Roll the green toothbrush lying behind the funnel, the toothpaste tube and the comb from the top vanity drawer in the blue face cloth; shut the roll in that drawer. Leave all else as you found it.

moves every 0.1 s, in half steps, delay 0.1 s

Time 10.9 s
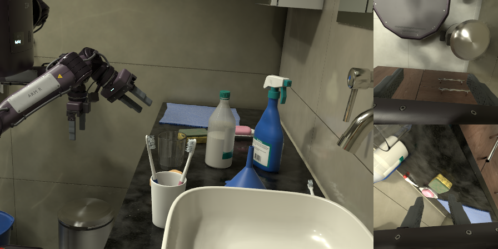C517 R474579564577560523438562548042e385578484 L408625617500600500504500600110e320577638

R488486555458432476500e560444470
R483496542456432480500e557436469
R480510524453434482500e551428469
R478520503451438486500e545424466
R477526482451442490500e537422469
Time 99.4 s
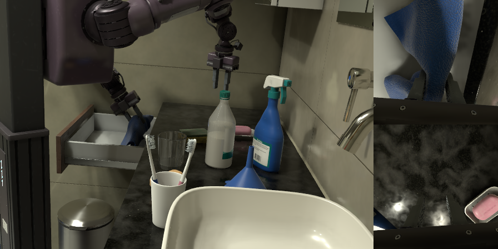C517 R537578635501600508579505439036e519492558 L462624654559581498581441496030e362526684

L450524499502500506500
L444530501503500510500
L443532499502500516500
L450530501501500522500
L457526501500500524500
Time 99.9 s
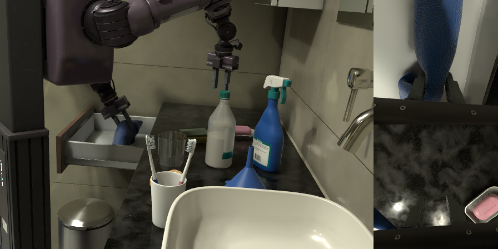C517 R537578635501600508579505439036e519492558 L449631655552585498585448496030e356526682

L466522500502500523500
L470518499502500523500
L472516498502500523500
L473516497502500523500e542502514
L474516499500500524500
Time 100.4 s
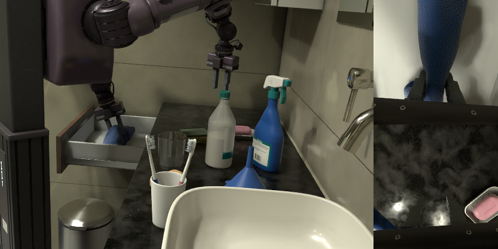C517 R537578635501600508579505439036e519492558 L440637655532595499594468496030e361527683

L476516500501500526500
L474516499501500526500
L477518499501500526500
L474520499501500526500
L474520499501500522500
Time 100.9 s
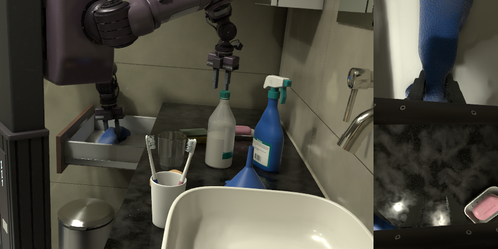C517 R537578635501600509579505439036e519492558 L435640656512599500599488495030e372527686

L477520499500500517530
hold
hold
hold
hold
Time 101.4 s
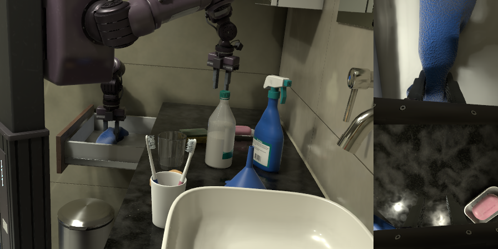C517 R537578635500600509579505439036e519492558 L433641656501600501600499496031e379528687

hold
hold
hold
hold
hold
hold
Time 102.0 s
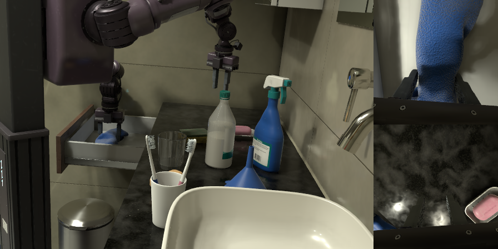C517 R537578636501600508579505439036e519492558 L431643656500600500600500496060e379529687

hold
hold
hold
hold
hold
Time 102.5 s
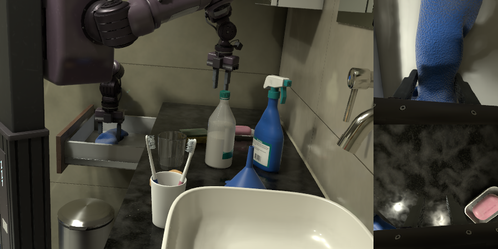C517 R537578635501600508579505439036e519492558 L431643656500600500600500496060e379529687

hold
hold
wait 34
L499470498
L498440497500500500490
L490420497500500493490
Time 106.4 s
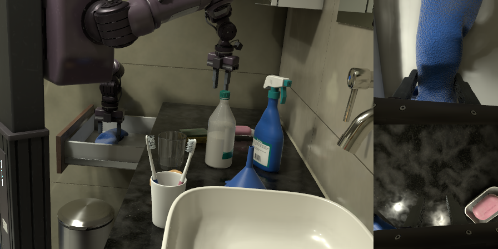C517 R537578636501600508579505439036e519492558 L431641656500600500600500495060e378528687

L477414499497502485490
L465424503493502476500
L458440503491500470500
L451452500490500468460
L445456502489502471460e362472385
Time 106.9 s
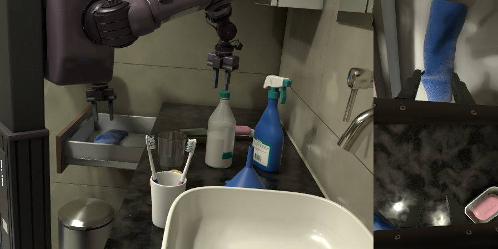C517 R537578635501600508579505439036e519492558 L424621656517598496598483495050e347520677

L433460506489504471464
L421466510490504468500e405446359
L407478510490504468500e436444369
L401496509490504473500e467460401
L410524508491504474500e483480446
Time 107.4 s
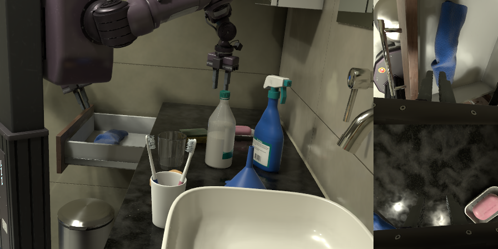C517 R537578635501600508579505439036e519492558 L404611659544589485589455495003e317508641

L429560504495502479500e499508496
L460580502497502482500e504528529
L497580500499502488500e511542551
L519562496501500494500e515540548
L517530496e510522527
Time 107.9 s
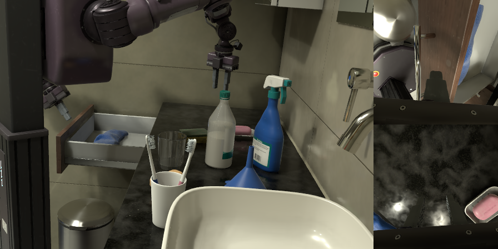C517 R537578636501600508579505439036e519492558 L390627660559578480579439496000e316511640

Le503506508
hold
hold
L520498498499500498500
L547498496499500496500
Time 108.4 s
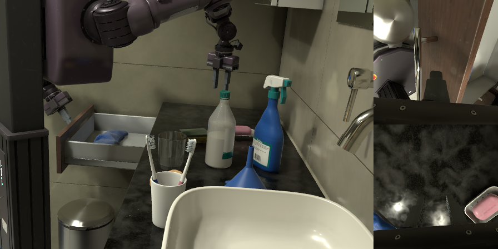C517 R537578635501600509579505439036e519492558 L392631660560578480579438496000e317514643

L575498496500500490500e524512551
L599498494501500487500e544508579
L610498493501500487500e558508596
L609498494500500486500e570510595
L607498495500500486500e577518588
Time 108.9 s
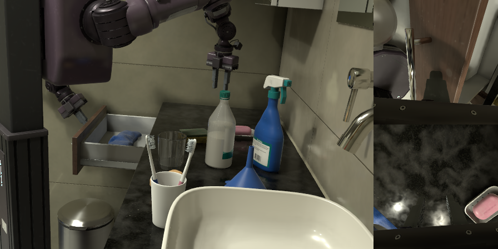C517 R537578635501600508579505439036e519492558 L412631659566572480573432496000e326517658

L604498495500500486500e579524574
L606496494500500486500e578530558
L606496494500500486500e571538545
L609496494500500486500e567544536
L607496495501500487500e571544531
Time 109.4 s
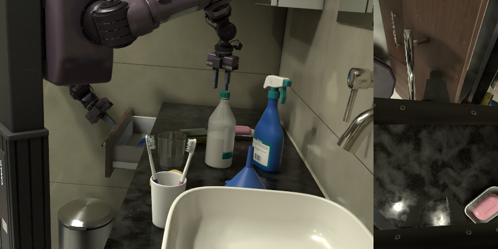C517 R537578635501600508579505439036e519492558 L442631658575563480564423497000e347524677

L606496494500500490500
L604496495500500493500
L604496495
L600498495
L580498495
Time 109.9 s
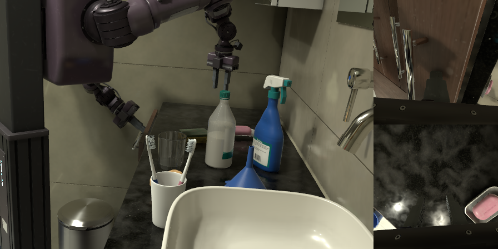C517 R537578635501600508579505439036e519492558 L471631656580557479558418498000e366535683

L557498497
L534498496
L517500496
L505500497
hold
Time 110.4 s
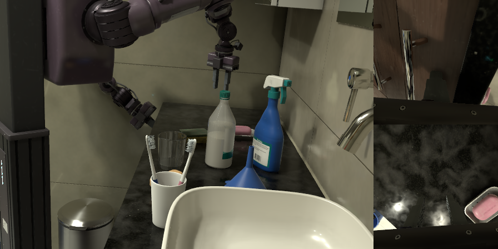C517 R537578635501600508579505439036e519492558 L485631656580557480557418497000e377539684

hold
L472490498
L441480500501500504540
L420470501501500512540
L414462500502502520540
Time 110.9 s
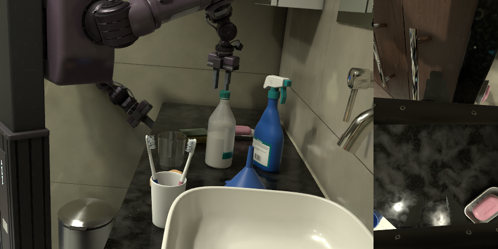C517 R537578635500600508579505439036e519492558 L480629656579558480558419497000e371536684

L424462500501502522540
L441470500501500519540
L467484499501500512540
L489494498501500504535
hold
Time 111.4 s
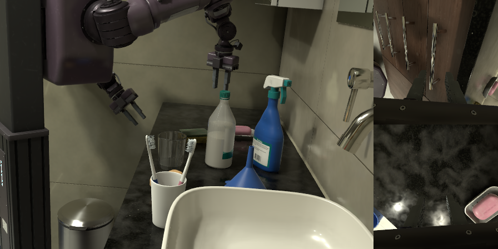C517 R537578635501600508579505439036e519492558 L462621657569570481570429496039e355525681

L500500497
hold
hold
hold
hold
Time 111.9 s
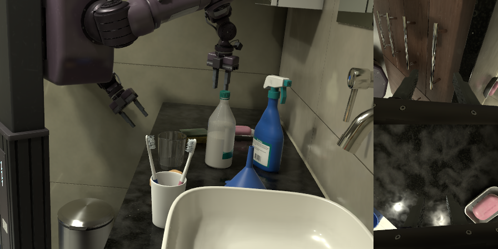C517 R537578635501600508579505439036e519492558 L462621657569570481571429496060e355525681

hold
hold
hold
hold
hold
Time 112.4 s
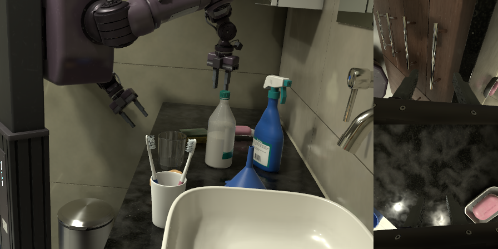C517 R537578635501600508579505439036e519492558 L462621657569570481571429496060e355525681

done
